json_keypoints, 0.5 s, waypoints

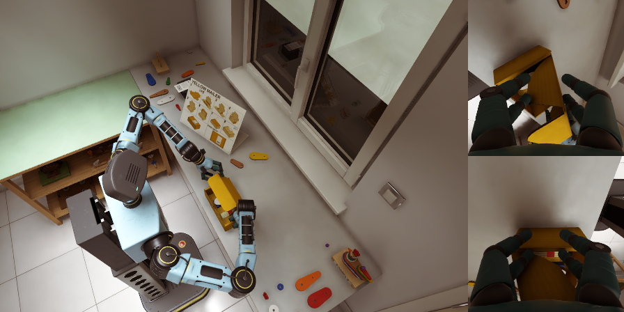R 440 -121 836, 1 15 -99, -100 0 0, 40, tips 19 -29 131, 19 28 131, -19 28 131, -19 -29 131. L 432 124 914, 41 -35 -84, 81 -28 51, 46, tips 18 31 131, 19 -31 131, -19 -32 131, -19 35 131. Base. Camera 149 -582 2197, 27 49 -83, 88 -48 0
{"right": {"points": [439.6, -139.5, 955.1, 470.4, -121.4, 836.6, 410.0, -121.3, 836.3], "thumb": [18.8, -28.5, 131.5], "index": [18.6, 28.1, 130.7], "middle": [-18.6, 28.1, 131.1], "ring": [-18.6, -28.9, 131.5]}, "left": {"points": [382.8, 165.9, 1014.9, 458.9, 114.9, 930.8, 405.8, 133.4, 897.0], "thumb": [18.4, 31.0, 130.9], "index": [18.6, -30.9, 131.1], "middle": [-18.6, -32.3, 131.2], "ring": [-18.6, 35.0, 131.0]}, "base": [0.0, 0.0, 0.000]}

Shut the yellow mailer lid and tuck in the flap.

{"right": {"points": [439.7, -143.8, 942.0, 470.3, -124.0, 823.8, 409.7, -123.3, 823.7], "index": [18.6, 28.6, 130.3], "middle": [-18.6, 38.6, 133.2], "ring": [-18.6, -41.4, 132.9]}, "left": {"points": [370.4, 170.5, 996.1, 426.9, 116.2, 899.4, 369.1, 137.0, 876.3], "thumb": [18.1, 31.2, 130.9], "index": [18.6, -31.1, 131.1], "middle": [-18.6, -32.0, 131.2], "ring": [-18.6, 27.8, 131.1]}, "base": [-0.1, -0.1, 0.000]}
